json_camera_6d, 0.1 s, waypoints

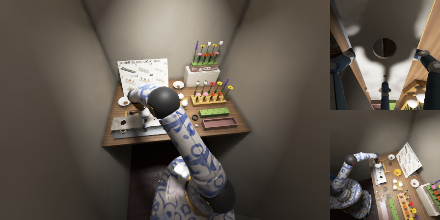R -105 68 807, 24 57 79, 40 -80 45, 110, tips 0 -69 146, 57 34 146, -46 27 148. Base. Camera 754, 0 -61 -79
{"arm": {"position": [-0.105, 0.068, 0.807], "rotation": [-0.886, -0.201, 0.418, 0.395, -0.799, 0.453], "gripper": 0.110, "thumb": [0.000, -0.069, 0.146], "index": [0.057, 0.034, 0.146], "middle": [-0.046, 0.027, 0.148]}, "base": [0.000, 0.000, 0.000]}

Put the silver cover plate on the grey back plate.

{"arm": {"position": [-0.103, 0.096, 0.788], "rotation": [-0.880, -0.205, 0.428, 0.405, -0.793, 0.454], "gripper": 0.067, "thumb": [0.000, -0.050, 0.147], "index": [0.034, 0.015, 0.145], "middle": [-0.032, 0.019, 0.145]}, "base": [0.000, 0.001, 0.000]}
